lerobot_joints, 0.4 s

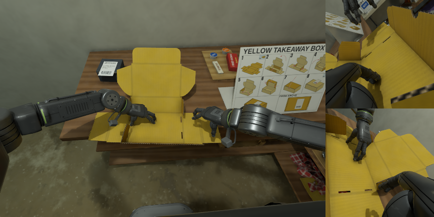R joints 41 73 -68 133 36 -42 37, 406 -184 914, 11 6 -99, 80 58 13, 81, tips 13 -10 103, 20 86 105, 6 90 105, -8 34 56, -18 33 50. L joints 68 36 -97 87 102 -38 -49, 487 55 832, 1 -4 -100, -7 100 -4, 81, tips 12 11 103, 20 -89 104, 5 -90 105, -8 -33 56, -17 -32 51. Torso joints 757. Base. Head -5 53. Camera 121 -5 1419, 60 -5 -80, -8 -100 0
{"right_j1.pos": 40.5, "right_j2.pos": 73.3, "right_j3.pos": -68.3, "right_j4.pos": 133.5, "right_j5.pos": 36.2, "right_j6.pos": -41.9, "right_j7.pos": 37.3, "right_grip.pos": 100, "right_thumb_x.pos": 12.7, "right_thumb_y.pos": -10.4, "right_thumb_z.pos": 103.3, "right_index_x.pos": 20.0, "right_index_y.pos": 85.7, "right_index_z.pos": 105.4, "right_middle_x.pos": 5.6, "right_middle_y.pos": 90.1, "right_middle_z.pos": 104.8, "right_ring_x.pos": -8.2, "right_ring_y.pos": 33.6, "right_ring_z.pos": 55.6, "right_little_x.pos": -18.0, "right_little_y.pos": 32.5, "right_little_z.pos": 50.5, "left_j1.pos": 67.6, "left_j2.pos": 35.6, "left_j3.pos": -96.7, "left_j4.pos": 86.7, "left_j5.pos": 102.4, "left_j6.pos": -38.3, "left_j7.pos": -49.3, "left_grip.pos": 100, "left_thumb_x.pos": 12.4, "left_thumb_y.pos": 10.9, "left_thumb_z.pos": 103.1, "left_index_x.pos": 20.0, "left_index_y.pos": -89.3, "left_index_z.pos": 104.2, "left_middle_x.pos": 5.2, "left_middle_y.pos": -90.2, "left_middle_z.pos": 105.2, "left_ring_x.pos": -7.8, "left_ring_y.pos": -33.5, "left_ring_z.pos": 55.7, "left_little_x.pos": -17.4, "left_little_y.pos": -32.5, "left_little_z.pos": 50.5, "t1.pos": 757.2, "forward.pos": 0.0, "left.pos": 0.0, "turn_left.pos": 0.0, "pan.pos": -4.6, "tilt.pos": 53.3}

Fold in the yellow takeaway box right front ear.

{"right_j1.pos": 23.3, "right_j2.pos": 89.1, "right_j3.pos": -70.5, "right_j4.pos": 137.7, "right_j5.pos": -4.9, "right_j6.pos": -25.4, "right_j7.pos": 71.5, "right_grip.pos": 100, "right_thumb_x.pos": 12.5, "right_thumb_y.pos": -10.2, "right_thumb_z.pos": 103.1, "right_index_x.pos": 20.3, "right_index_y.pos": 89.1, "right_index_z.pos": 104.0, "right_middle_x.pos": 5.7, "right_middle_y.pos": 89.9, "right_middle_z.pos": 104.8, "right_ring_x.pos": -8.2, "right_ring_y.pos": 33.6, "right_ring_z.pos": 55.5, "right_little_x.pos": -17.0, "right_little_y.pos": 32.8, "right_little_z.pos": 50.5, "left_j1.pos": 66.3, "left_j2.pos": 34.6, "left_j3.pos": -96.8, "left_j4.pos": 84.7, "left_j5.pos": 103.0, "left_j6.pos": -38.1, "left_j7.pos": -50.7, "left_grip.pos": 91, "left_thumb_x.pos": 15.4, "left_thumb_y.pos": -5.6, "left_thumb_z.pos": 106.9, "left_index_x.pos": 20.0, "left_index_y.pos": -89.0, "left_index_z.pos": 104.2, "left_middle_x.pos": 3.2, "left_middle_y.pos": -91.3, "left_middle_z.pos": 106.2, "left_ring_x.pos": -7.8, "left_ring_y.pos": -33.5, "left_ring_z.pos": 55.6, "left_little_x.pos": -17.2, "left_little_y.pos": -32.5, "left_little_z.pos": 50.4, "t1.pos": 756.0, "forward.pos": 0.0, "left.pos": -0.1, "turn_left.pos": 0.0, "pan.pos": -4.7, "tilt.pos": 53.3}
